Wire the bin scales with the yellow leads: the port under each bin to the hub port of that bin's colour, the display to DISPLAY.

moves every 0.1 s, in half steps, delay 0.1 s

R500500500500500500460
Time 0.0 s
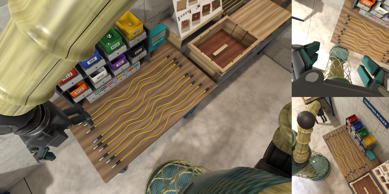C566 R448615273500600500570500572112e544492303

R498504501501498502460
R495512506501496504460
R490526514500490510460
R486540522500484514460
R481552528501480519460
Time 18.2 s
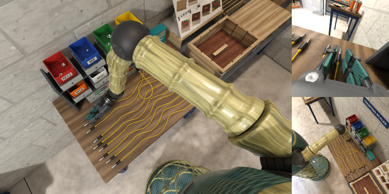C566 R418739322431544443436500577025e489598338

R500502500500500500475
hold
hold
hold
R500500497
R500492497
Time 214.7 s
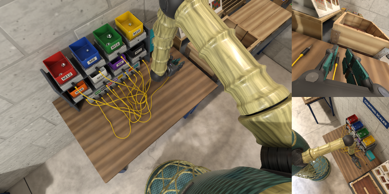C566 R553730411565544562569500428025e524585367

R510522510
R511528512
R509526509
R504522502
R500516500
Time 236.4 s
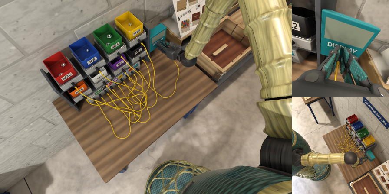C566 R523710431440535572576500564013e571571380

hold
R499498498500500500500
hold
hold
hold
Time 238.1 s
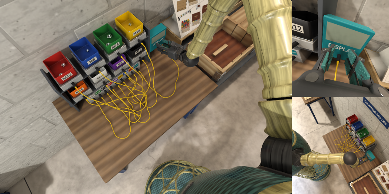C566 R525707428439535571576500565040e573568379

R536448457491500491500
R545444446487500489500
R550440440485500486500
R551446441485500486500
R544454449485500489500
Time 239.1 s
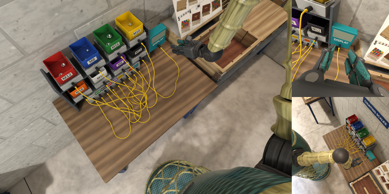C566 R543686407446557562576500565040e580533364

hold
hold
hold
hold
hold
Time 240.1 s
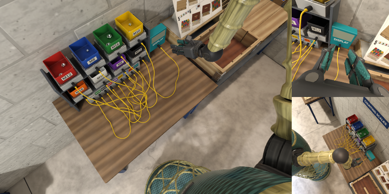C566 R543686407446557562576500565040e580533364

done
